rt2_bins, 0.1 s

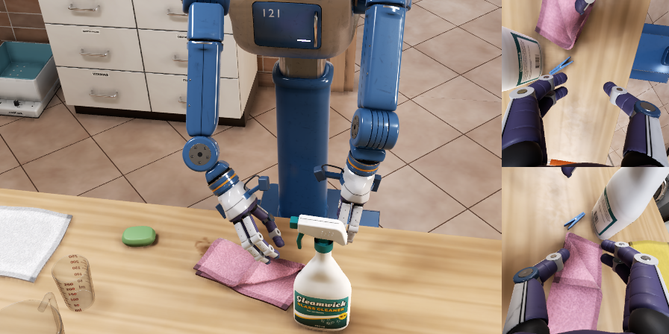R 665 45 85, 35 65 -68, 92 -11 37, 46, tips 0 -32 146, 12 31 147, -12 31 147. L 611 173 116, 7 -20 -98, -100 -8 -6, 53, tips 0 36 145, 12 -35 147, -12 -35 146. Camera 1586 227 1113, -73 -17 -66, -19 98 -5

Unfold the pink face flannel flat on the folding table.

0 127 126 128 123 137 125 161 128 128 128 128 128 128 128 128 128 128 128 128 128 128 128 146 128 128 128 128 128 128 128 128 128
